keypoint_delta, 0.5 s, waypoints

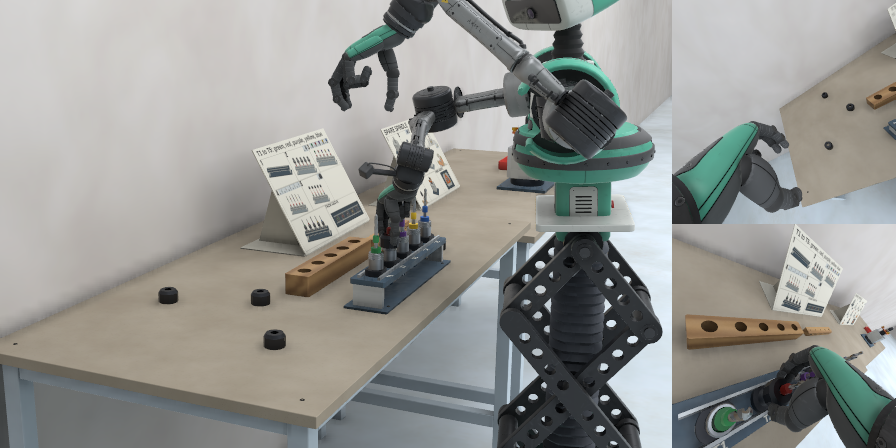R 118 541 2063, 0 100 0, -30 0 96, 35, tips 16 19 124, 24 69 125, 7 70 125, -10 43 56, -22 42 50. L 53 194 1633, 0 100 0, 96 0 -29, 60, tips 15 -9 124, 24 -84 125, 7 -84 125, -10 -41 66, -22 -39 60. Base. Camera 1473, 0 24 97, 100 0 0

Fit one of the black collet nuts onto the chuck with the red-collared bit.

R499500500537500516468500485t500495500i500505500m500506500r500500500l501499500 L500500501t500500500i500500500m500500500l500500500 B500500500
